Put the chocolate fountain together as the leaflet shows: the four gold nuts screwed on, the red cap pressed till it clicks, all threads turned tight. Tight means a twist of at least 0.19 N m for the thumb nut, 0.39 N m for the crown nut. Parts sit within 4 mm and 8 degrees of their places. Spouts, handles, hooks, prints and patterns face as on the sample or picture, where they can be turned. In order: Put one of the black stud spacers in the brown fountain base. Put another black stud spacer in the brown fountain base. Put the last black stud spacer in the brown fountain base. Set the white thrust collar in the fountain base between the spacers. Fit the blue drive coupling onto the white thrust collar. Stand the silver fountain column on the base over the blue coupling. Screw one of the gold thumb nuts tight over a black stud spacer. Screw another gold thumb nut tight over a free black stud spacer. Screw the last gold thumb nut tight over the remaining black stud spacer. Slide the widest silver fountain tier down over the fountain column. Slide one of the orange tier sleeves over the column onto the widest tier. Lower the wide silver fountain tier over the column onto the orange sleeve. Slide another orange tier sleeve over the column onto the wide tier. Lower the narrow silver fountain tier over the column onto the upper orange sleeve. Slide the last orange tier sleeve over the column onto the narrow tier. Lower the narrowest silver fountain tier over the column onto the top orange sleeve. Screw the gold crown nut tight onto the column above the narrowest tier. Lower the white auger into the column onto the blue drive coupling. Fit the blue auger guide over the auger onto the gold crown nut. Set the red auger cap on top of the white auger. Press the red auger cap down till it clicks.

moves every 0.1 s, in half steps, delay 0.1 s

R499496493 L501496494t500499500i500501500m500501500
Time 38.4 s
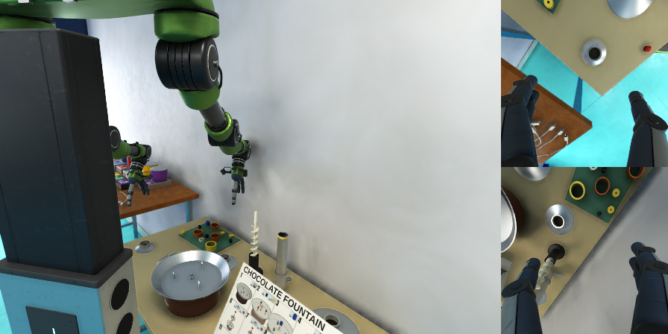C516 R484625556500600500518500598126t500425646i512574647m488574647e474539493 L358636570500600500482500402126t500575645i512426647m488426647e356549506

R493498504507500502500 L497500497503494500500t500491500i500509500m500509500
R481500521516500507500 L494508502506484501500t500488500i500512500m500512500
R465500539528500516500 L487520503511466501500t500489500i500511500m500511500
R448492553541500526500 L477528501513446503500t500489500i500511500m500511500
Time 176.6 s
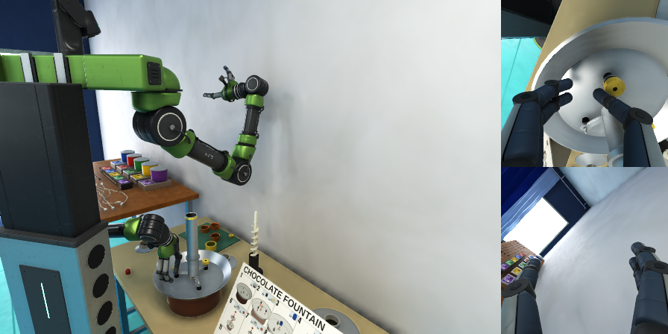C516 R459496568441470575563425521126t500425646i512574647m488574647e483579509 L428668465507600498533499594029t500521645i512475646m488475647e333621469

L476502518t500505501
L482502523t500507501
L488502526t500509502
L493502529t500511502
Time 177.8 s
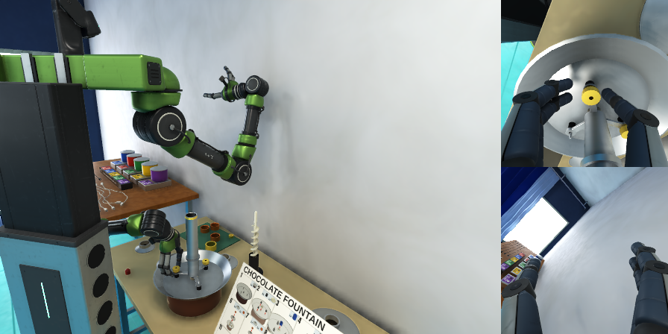C516 R459496569441471575563425521126t500425646i512574647m488574647e483579508 L427668474506600498533500595041t500534647i512475646m488475647e332621470

L517500483
L515500477t500496499
L508498472t500495499
L501498470
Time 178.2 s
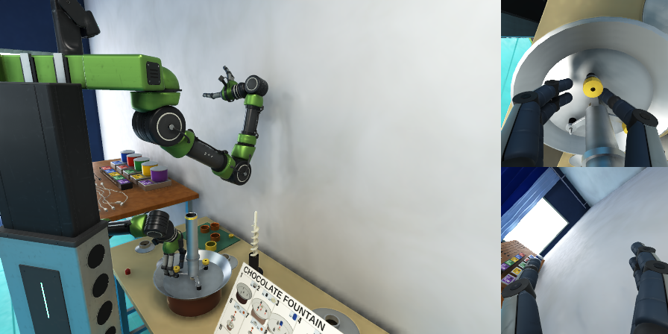C516 R458496569441471575563425521126t500425646i512574647m488574647e483579509 L430668472507600498533500595037t500529646i512475646m488475647e336621470

L493500470t500494499
L484500472
L477500475t500493499
L469500482t500493499
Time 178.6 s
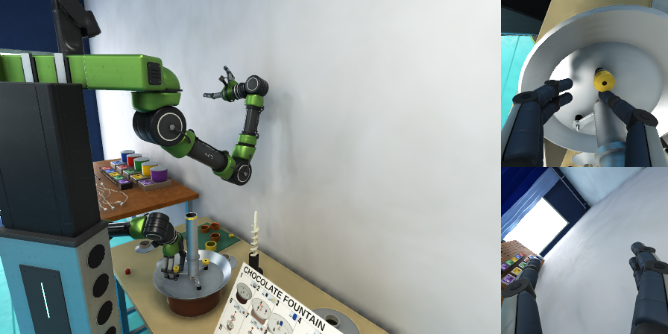C516 R459496569441471575563425521126t500425646i512574647m488574647e483579509 L431668468507600498533500594036t500529646i512475646m488475647e337620469

L465500490
L462502498t500497499
L465502505t500501500
L469502513t500503500
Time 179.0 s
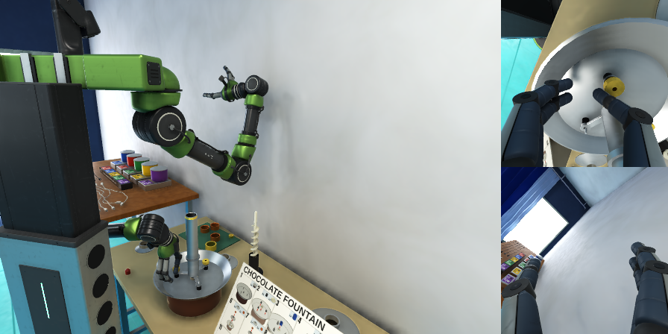C516 R459496568441471575563425521126t500425646i512574647m488574647e483579509 L427668465507600498533500594028t500520644i512475646m488475647e333621469

L476502518t500505501
L480502522t500507502
L486502527t500509502
L493502529t500511503
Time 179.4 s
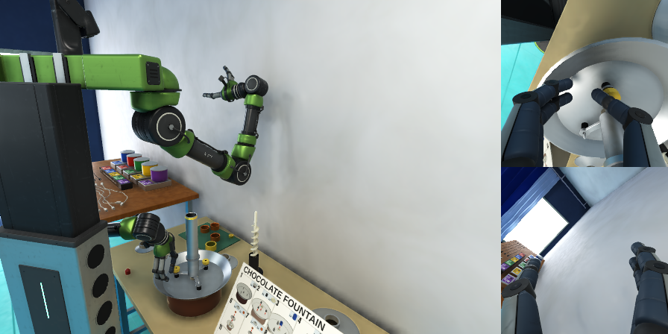C516 R459496569441471575563425521126t500425646i512574647m488574647e483579509 L423668467507600498533500594026t500518643i512475646m488475647e330621470

L503500531t500512503
L512500529t500514503
L523500525t500516503
L527502517t500513502
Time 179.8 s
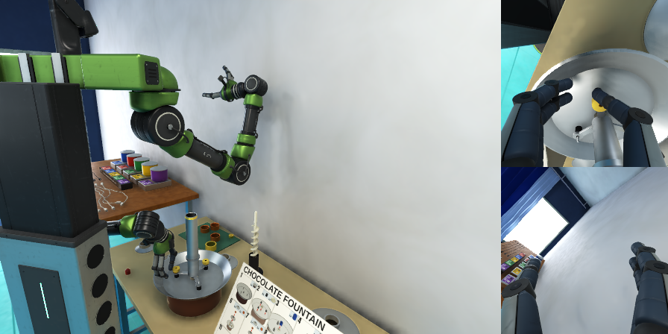C516 R458496569441471575563425521126t500425646i512574647m488574647e482579509 L422668471507600498532500595030t500522645i512475646m488475647e329621471

L530500508
L525498502t500501500
L519498507t500494499
L512498514t500492499
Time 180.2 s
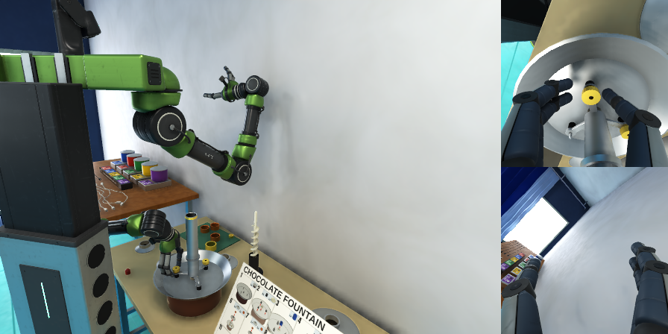C516 R459496569441471575563425521126t500425646i512574647m488574647e483579508 L427668474506600498533500595042t500535646i512475646m488475647e332621470

L504500515
L501500510
hold
Lt500499500
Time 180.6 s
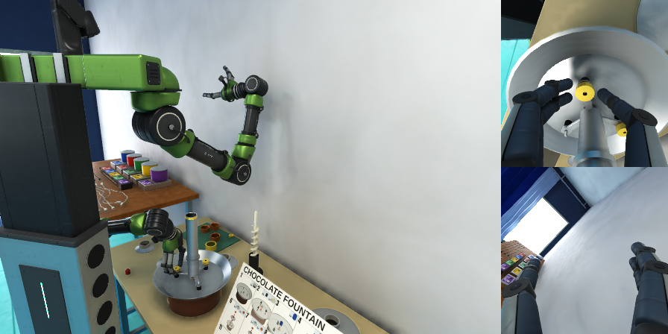C516 R458496569441471575563425521126t500425646i512574647m488574647e483579509 L428668476507600498533500595035t500527646i512475646m488475647e334621470

hold
hold
L495500491
L496502485
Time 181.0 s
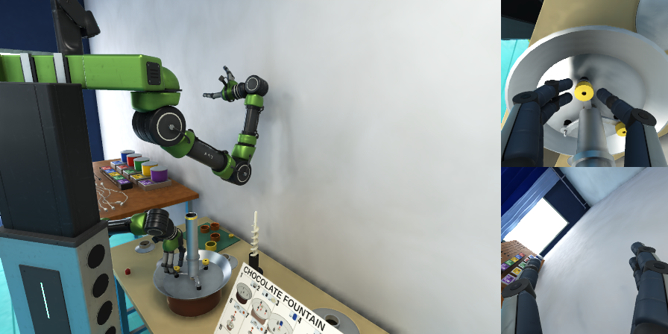C516 R459496569441471575563425521126t500425646i512574647m488574647e483579509 L429668476507600498533500595034t500526645i512475646m488475647e334621470

L500502479
L508502478
L512500477
L512498474
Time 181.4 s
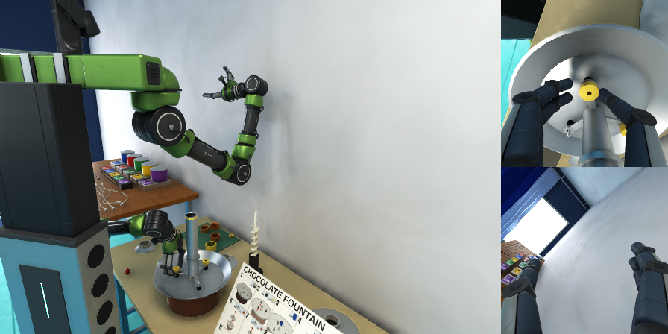C516 R459496569441471575563425521126t500425646i512574647m488574647e483579509 L429669474507600498533500595035t500528646i512475646m488475647e334621470

L508498470
L501500467t500496499
L493500470t500495499
L486500470t500493499
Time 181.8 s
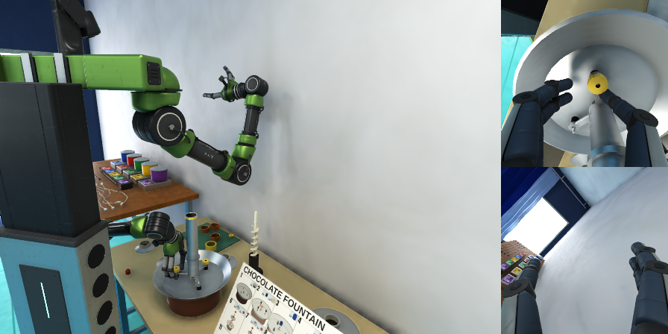C516 R459496569441471575563425521126t500425646i512574647m488574647e483579509 L431668470507600498533500595038t500530646i512475646m488475647e336620469

L477500475t500492499
L471500480t500492498
L464502488t500493498
L461502497
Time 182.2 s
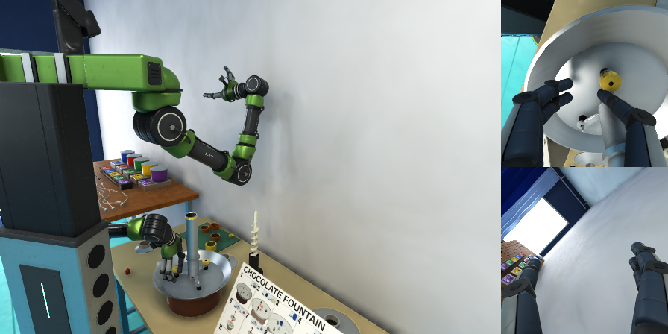C516 R459496568441470575563425521126t500425646i512574647m488574647e483579509 L430668466507600498534500594033t500526646i512475646m488475647e335621469

L465502505
L469502513t500502501
L476502518t500504502
L482500523t500506502
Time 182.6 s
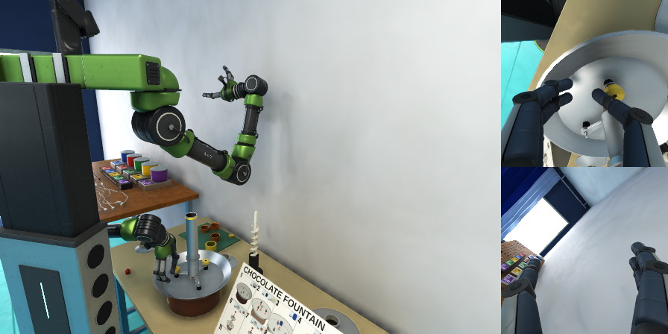C516 R458496569441471575563425521126t500425646i512574647m488574647e482579509 L425668465507600498533500594027t500519643i512475646m488475647e331621470

L488500526t500508502
L493500529t500510502
L502502530t500512503
L507502530t500514503
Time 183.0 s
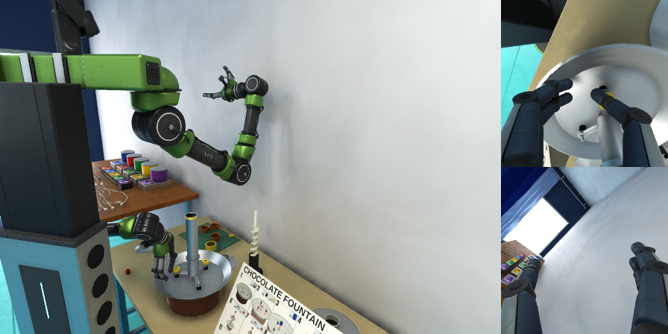C516 R459496568441471575563425521126t500425646i512574647m488574647e483579509 L422668469507600498533500594025t500517643i512475646m488475647e329621470

L504502530t500517504
L503500529t500521504
L512500529t500523505
L522500523t500516502
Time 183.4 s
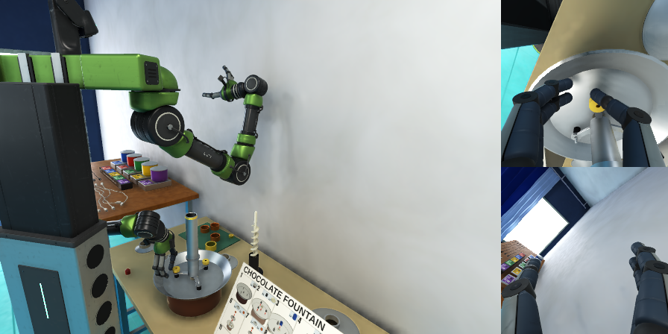C516 R458495568441471575563425521126t500425646i512574647m488574647e483579508 L422668473507600498533500595031t500524645i512475646m488475647e328621471

L530500511t500498500
L534498503t500491499
L524498498t500489498
L514498498
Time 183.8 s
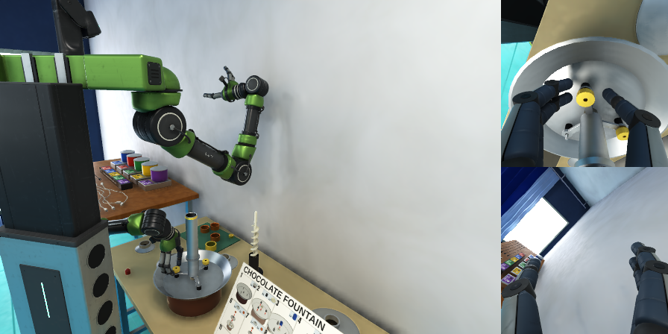C516 R459496569441471575563425521126t500425646i512574647m488574647e483579509 L427669476506600498533500595040t500533647i512475646m488475647e332621471

hold
Lt500499500
hold
hold
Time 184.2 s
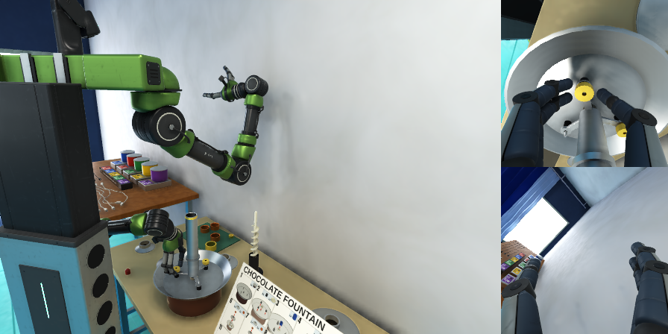C516 R459496569441471575563425521126t500425646i512574647m488574647e483579509 L429669476506600498533500595034t500526645i512475646m488475647e334621470

L496498498497470487500
L493498498497438474500t500495499i500503499m500504499
L492500499497408466500t500498500i500502500m500502500
L490500498500394466500t500494498i500504499m500505499
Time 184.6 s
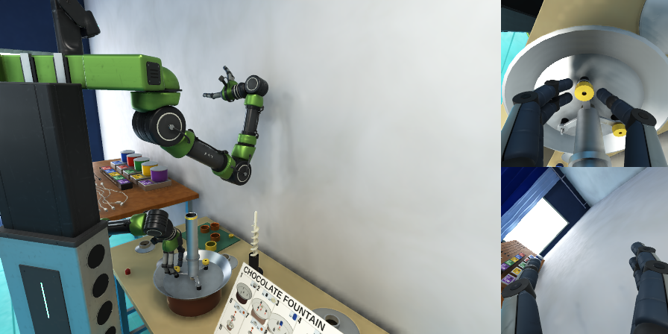C516 R459496569441471575563425521126t500425646i512574647m488574647e483579509 L429668476512599498521500598033t500526645i512475646m488476647e333621470

L493502498502390475500t500500501i500500501m500500501
L497502497504398486500m500499500
L499500498502426493500t500502501
L499500498502456499500m500499500
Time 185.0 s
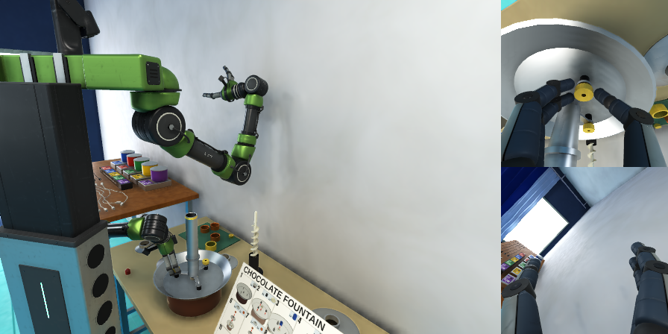C516 R458496569441471575563425521126t500425646i512574647m488574647e483579509 L428669476525596509466500594028t500523645i512477647m488478647e335621469

hold
hold
hold
hold
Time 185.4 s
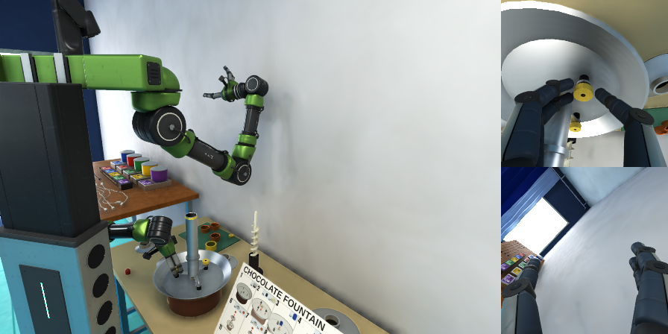C516 R459496569441471575563425521126t500425646i512574647m488574647e483579509 L428669476524596514449500586030t500524646i512476647m488477646e339620468

L499498498500502500500t500496500i500505500m500504500
L500498497500504500500t500495500i500506500m500505500
L499498498500506500500t500495500
L499500498500508500500t500495500i500506500m500505500
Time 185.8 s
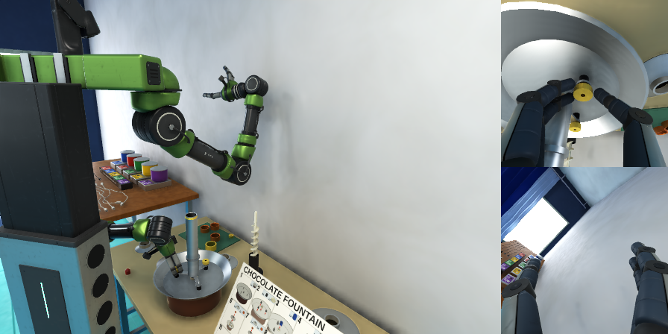C516 R459496569441471575563425521126t500425646i512574647m488574647e483579509 L428669476523596514449500586025t500521646i512479647m488479647e339620468

L497500500502508499500t500499500i500501500m500505500
L497500500502512499500i500502499m500501500
L497500500500536500500t500486494i500512495m500509496
L498500501500568500500t500474487i500522491m500518492
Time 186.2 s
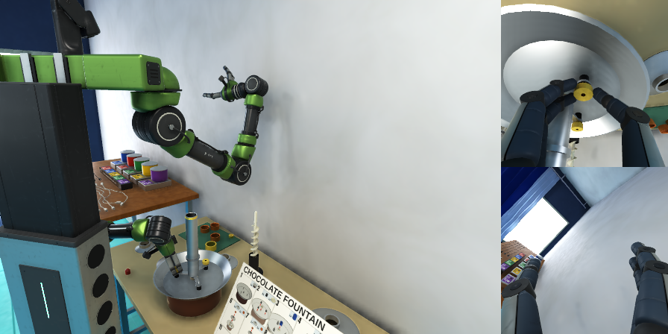C516 R459496569441471575563425521126t500425646i512574647m488574647e483579509 L428669476524596513453500588021t500520646i512481647m488482647e338620469

L500500503500602500500m500518492
L497498503500628500500t500473486i500523490m500520491
L498498501502642499500t500471485i500526489m500522491
L498498501502650499500t500469482i500528487m500524489
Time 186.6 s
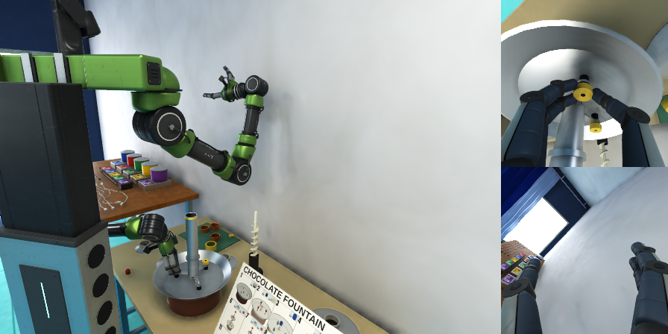C516 R459496569441471575563425521126t500425646i512574647m488574647e483579509 L428669476527596503486501599016t500517644i512482646m488484646e329621471

L500498500500648497500
L500498500502646496500
L501498502501636494500
L503496500502622493500
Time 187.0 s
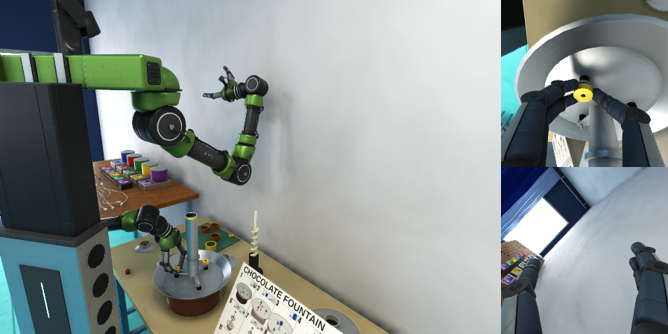C516 R459496569441471575563425521126t500425646i512574647m488574647e483579509 L429669476518596481566503575016t500517644i512483646m488485646e321622472

L502496499501590494500
L500496497500556494500
hold
hold
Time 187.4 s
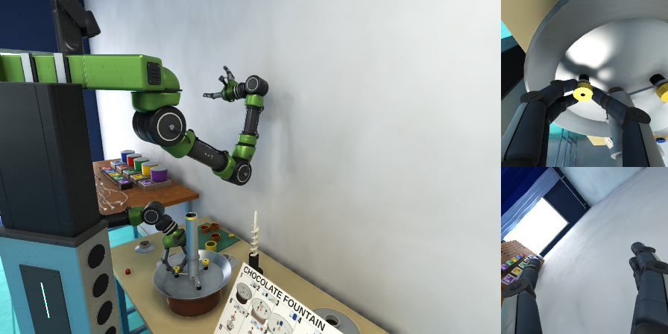C516 R459496568441471575563425521126t500425646i512574647m488574647e483579508 L429669476507596474595501531015t500517643i512482646m488486646e323622472

hold
hold
L497498503499498498500t500474487i500525489m500519490
L496498501499488498500t500488496i500511497m500508497
